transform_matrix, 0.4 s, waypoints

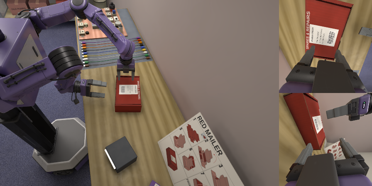R 432 -44 127, 98 -10 -18, 17 -2 98, 94. L 566 28 146, 2 -4 -100, -100 10 -2, 70. Base. Camera 489 -613 832, 16 59 -79, 98 -15 9
right matrix: 0.099 0.175 0.980 0.432 0.995 -0.024 -0.096 -0.044 0.006 0.984 -0.176 0.127; gripper: 0.094
left matrix: -0.098 -0.995 0.016 0.566 -0.994 0.097 -0.043 0.028 0.041 -0.020 -0.999 0.146; gripper: 0.070
base: 0.000 0.000 0.000

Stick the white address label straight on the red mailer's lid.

right matrix: 0.098 0.178 0.979 0.433 0.995 -0.022 -0.096 -0.043 0.005 0.984 -0.179 0.126
left matrix: -0.096 -0.995 -0.037 0.578 -0.920 0.103 -0.377 0.099 0.379 -0.003 -0.925 0.177; gripper: 0.094
